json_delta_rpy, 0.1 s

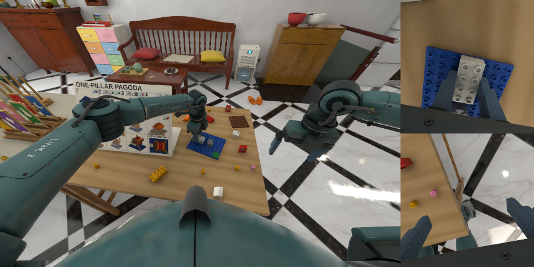R 357 -307 145, 0 0 -100, -26 -97 0, 110. L 547 -2 29, 1 -1 -100, 89 -45 1, 31. Base. Head -1 46. Camera 109 -2 508, 69 -2 -72, -3 -100 0

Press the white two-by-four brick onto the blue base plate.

{"left": {"position": {"x": 0.0, "y": 0.0, "z": -3.4}, "grip": 0.00}}
